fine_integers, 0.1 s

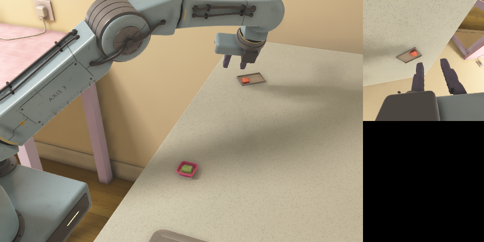R 446 559 78, -31 31 -90, -90 -41 16, 32. Base. Camera 719 -412 634, -34 74 -59, 92 38 -5
44607,55887,7790,-24748,16528,6711,3182,0,0,0

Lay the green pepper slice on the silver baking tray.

44041,50717,9310,-26953,14790,6189,3182,-1,1,0
